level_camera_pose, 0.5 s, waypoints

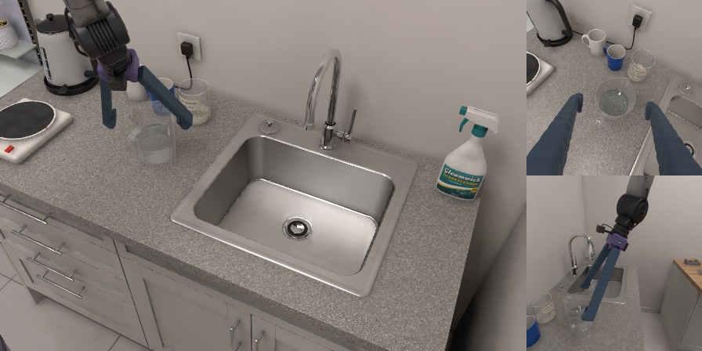R -301 825 1045, 1 89 47, 100 0 -1, 174. Camera 1885, 1 70 71, 100 -1 0
R425706511501589547600500499174

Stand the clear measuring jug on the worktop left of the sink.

R425689502500589545600501499178
